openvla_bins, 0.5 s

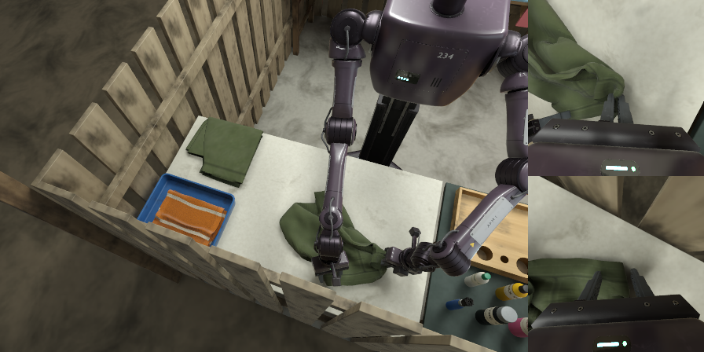R 229 349 1119, 15 68 72, -98 21 0, 53. L 418 299 1105, -20 34 92, 91 40 5, 6. Base. Camera 1211, -9 -45 -89

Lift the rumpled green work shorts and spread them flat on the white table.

129 135 142 131 126 127 122 128 128 128 128 128 128 15 128 128 128
